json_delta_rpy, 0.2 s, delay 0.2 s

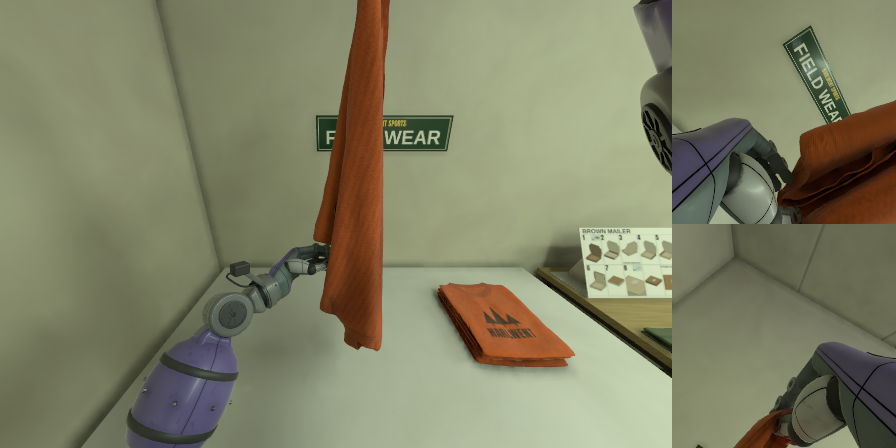R 517 -64 1723, 87 15 -47, 46 8 88, 0, tips 14 39 125, 21 49 125, 5 48 126, -12 47 122. L 527 7 1209, 17 -98 5, -99 -17 0, 25, tips 15 -27 124, 21 -67 125, 4 -66 125, -13 -68 121. Base. Head 0 23. Camera 103 0 1466, 92 0 -39, 0 -100 0

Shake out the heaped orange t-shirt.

{"left": {"position": {"x": 2.3, "y": -14.3, "z": 1.4}}}
